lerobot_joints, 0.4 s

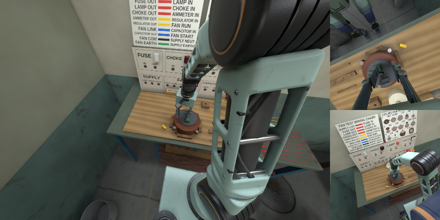R joints -38 18 -23 122 10 41 18, 403 118 176, 0 -1 -100, 16 99 0, 45. Torso joints 452. Base. Camera -6 149 722, 61 12 -78, 19 -98 0
{"j1.pos": -38.1, "j2.pos": 18.4, "j3.pos": -23.0, "j4.pos": 122.5, "j5.pos": 10.4, "j6.pos": 41.0, "j7.pos": 17.7, "grip.pos": 33, "t1.pos": 451.6, "forward.pos": 0.0, "left.pos": 0.0, "turn_left.pos": 0.0}

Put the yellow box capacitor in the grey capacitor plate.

{"j1.pos": -48.0, "j2.pos": 24.8, "j3.pos": -22.4, "j4.pos": 120.3, "j5.pos": 15.2, "j6.pos": 37.8, "j7.pos": 42.4, "grip.pos": 33, "t1.pos": 451.6, "forward.pos": -0.1, "left.pos": 0.2, "turn_left.pos": 0.0}
